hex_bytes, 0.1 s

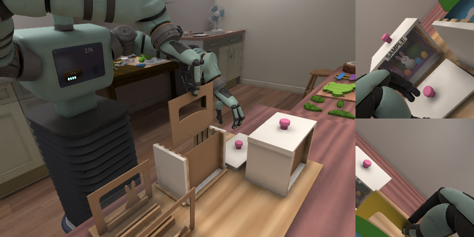R 23 157 465, 6 100 -3, 67 -6 -74, 0, tips 13 32 105, 14 44 106, 5 37 59. L 140 330 631, 0 100 0, -72 0 69, 38, tips 13 -14 104, 18 -64 105, 4 -65 105. Base. Camera 1207, -3 43 90, 100 7 0

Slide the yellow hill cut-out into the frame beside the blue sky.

800800800800800800FFF800800800800800800800800800800800800800800800875800800800800800800800800800800800800
